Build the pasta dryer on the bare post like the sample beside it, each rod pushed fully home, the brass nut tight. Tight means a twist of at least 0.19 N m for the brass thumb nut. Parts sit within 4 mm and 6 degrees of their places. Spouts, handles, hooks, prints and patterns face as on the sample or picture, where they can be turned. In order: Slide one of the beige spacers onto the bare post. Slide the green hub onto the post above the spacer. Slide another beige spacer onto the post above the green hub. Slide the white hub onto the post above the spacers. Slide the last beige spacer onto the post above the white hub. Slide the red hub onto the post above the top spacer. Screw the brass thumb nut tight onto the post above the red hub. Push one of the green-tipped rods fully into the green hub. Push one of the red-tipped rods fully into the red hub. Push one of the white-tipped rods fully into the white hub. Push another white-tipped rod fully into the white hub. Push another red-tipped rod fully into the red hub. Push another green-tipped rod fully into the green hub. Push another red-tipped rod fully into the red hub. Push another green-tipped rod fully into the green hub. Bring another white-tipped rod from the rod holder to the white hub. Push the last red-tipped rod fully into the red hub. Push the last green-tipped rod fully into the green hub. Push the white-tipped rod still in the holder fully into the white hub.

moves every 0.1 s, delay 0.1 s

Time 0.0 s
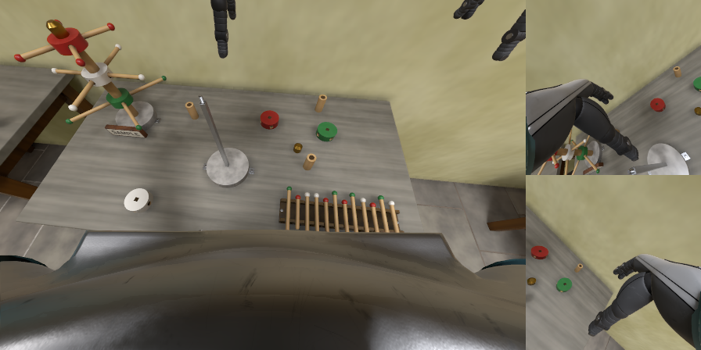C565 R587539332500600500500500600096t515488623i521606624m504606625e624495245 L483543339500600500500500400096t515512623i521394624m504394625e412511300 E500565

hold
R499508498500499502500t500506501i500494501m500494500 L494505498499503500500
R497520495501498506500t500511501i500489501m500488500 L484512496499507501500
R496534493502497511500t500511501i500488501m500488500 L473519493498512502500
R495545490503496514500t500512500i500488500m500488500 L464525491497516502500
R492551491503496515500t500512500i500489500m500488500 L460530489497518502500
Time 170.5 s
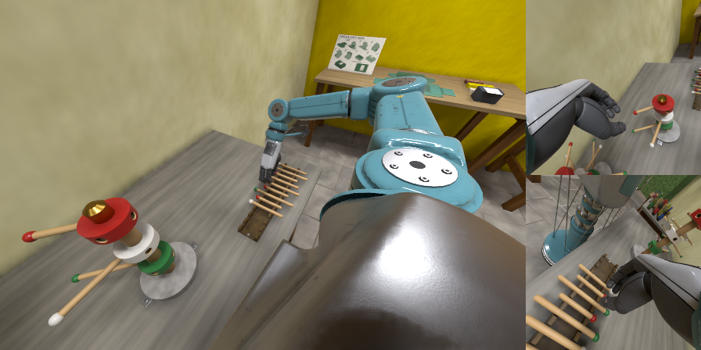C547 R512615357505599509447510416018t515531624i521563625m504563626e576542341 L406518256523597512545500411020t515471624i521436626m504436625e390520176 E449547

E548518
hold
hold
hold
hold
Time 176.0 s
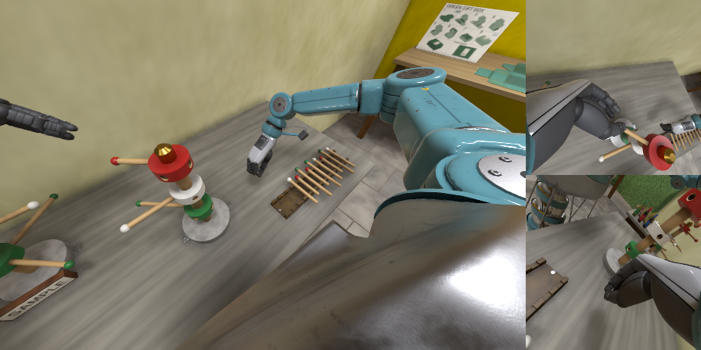C553 R496619341497600498428497431000t515542624i521553625m504550625e574548336 L410550312582555511550437440020t515471624i521436626m504436625e382537223 E464553

R501500500500500500500t500502499i500498499m500499500 L501500500500500500500
R500501500
Ri499498500
L500499499
hold
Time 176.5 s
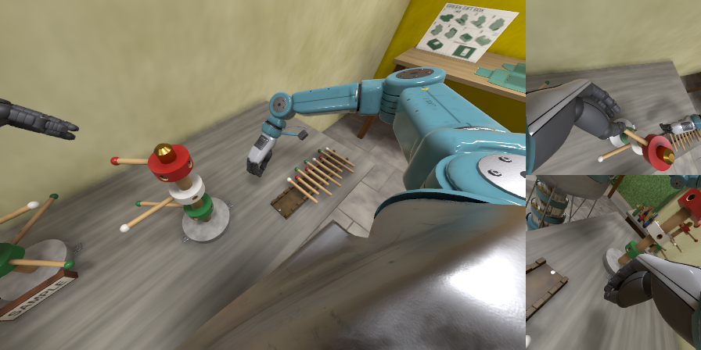C553 R496619342497600498428497431000t515542624i521553625m504550625e574548336 L410550312583555511550437440020t515471624i521436626m504436625e382537224 E464553

Ri500498499
R500500500
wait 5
R512501499501500499500m500501500
R526502497502500498500t500498500i500503500m500505500
R539503496503501497500t500492501i500508501m500511501 L500500499
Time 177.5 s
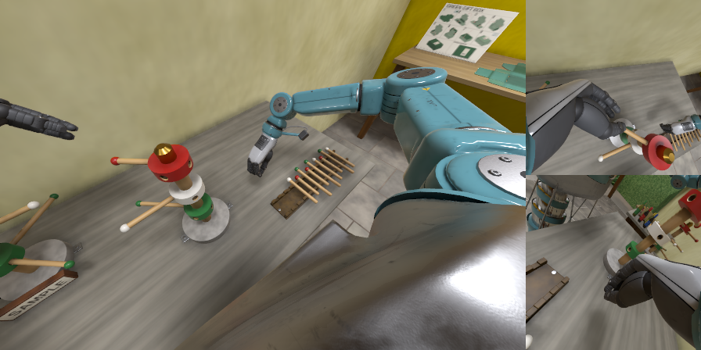C553 R498619341498600499428497431000t515542624i521552625m504550625e575548336 L410550312582555511550437440020t515471624i521436626m504436625e382537223 E464553

R547503495503501496500t500489500i500510500m500512500
R551504495503501496500t500491500m500509500
R551505495503500496500t500495500
R546507495503500496500
R537510496502500497500
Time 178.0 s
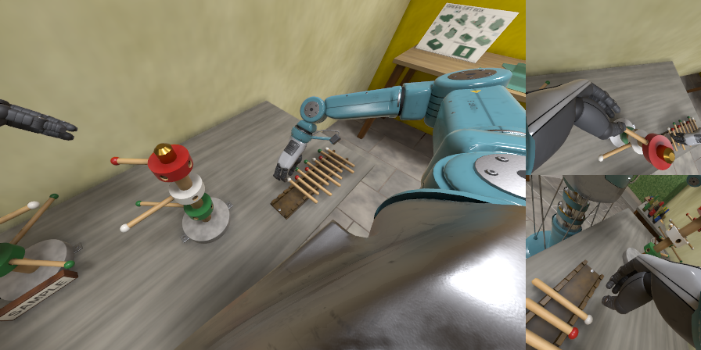C553 R522621339504600505427506432016t515531624i521562625m504563625e594545326 L410550311583555511550437440020t515471624i521436626m504436625e382537223 E464553

R523515498501500498500
R512518499501500498500
R504512500
hold
hold
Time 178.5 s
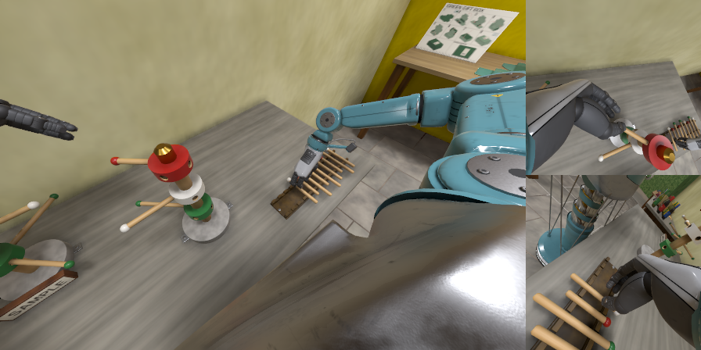C553 R534628338508599507427511432018t515531624i521563625m504563625e599544322 L410550311582555511550437440020t515471624i521436626m504436625e382537223 E464553

hold
hold
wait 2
R499512499
R499524499
R500526500
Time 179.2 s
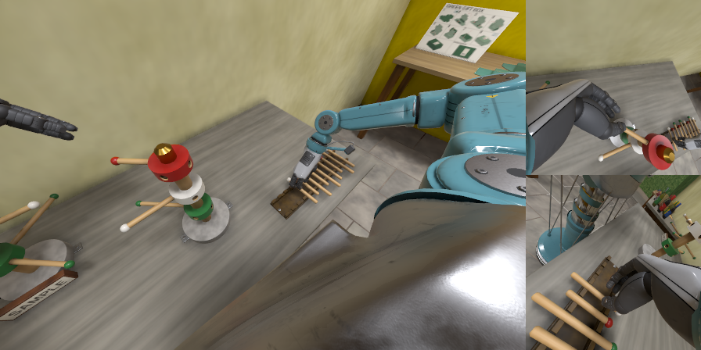C553 R534631338508599507427511432018t515531624i521563625m504563625e598545322 L410550311582555511550437440020t515471624i521436626m504436625e382537223 E464553

R500521501
R500512500
hold
hold
hold
Rt500505500i500496500m500495500 L500505503499497497500
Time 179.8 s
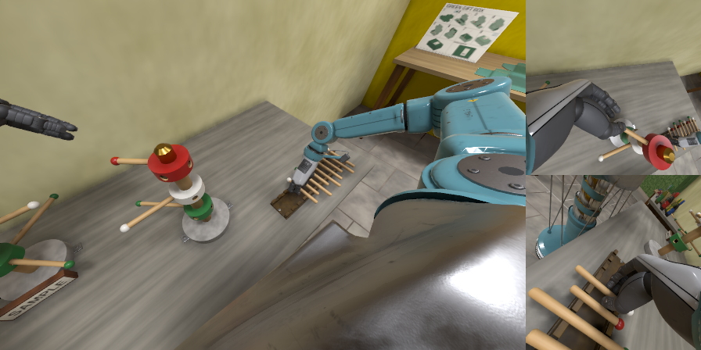C553 R534639338508599507427511432018t515531624i521563625m504563625e595548324 L410550311582555511550437440020t515471624i521436626m504436625e382537223 E464553

L501511507497494494500
Ri500496500m500495500 L501517510495492492500
Rt500504500i500496500m500495500 L501520512494490490500
Rt501500500i500499500m500499500 L501522515494488489500
R500498500t501504499i500498499m500499499 L500522516494488489500
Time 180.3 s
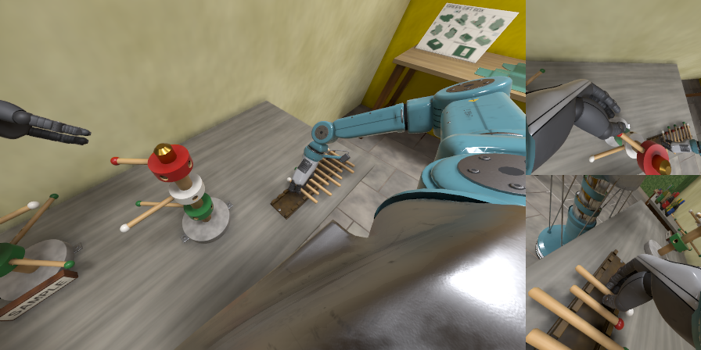C553 R534639338508599507427511432010t515534625i521559625m504559626e595548324 L410556316587546518549428450020t515471624i521436626m504436625e383541225 E464553

R501489500t501508497i499496498m500498498 L498521518493488489500
R499479500t501511496i499495498m500497498 L497520519493488489500
R491476501499500501500 L496519520493488489500
R481478503498500502500t500509497i500494498m500496499e494495506 L495519521493488488500
R467482504497499503500 L494519521493489488500
